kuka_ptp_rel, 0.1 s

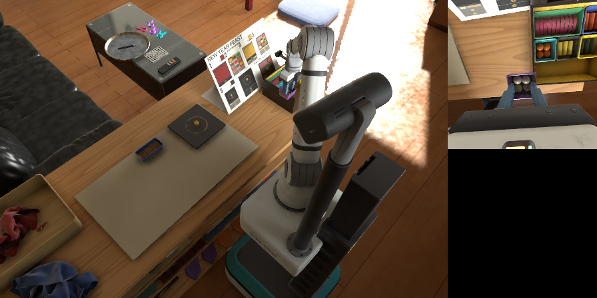R joints 47 29 106 0 44 -48, 409 -377 171, 0 0 -100, 1 -100 0, 34. Torso joints 494. Base. Camera -212 643 1308, 42 -41 -81, -70 -71 0

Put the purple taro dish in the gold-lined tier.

PTP_REL {A1 1.10, A2 1.73, A3 -2.73, A4 0.00, A5 0.98, A6 -1.11}
GRIP(38.0)
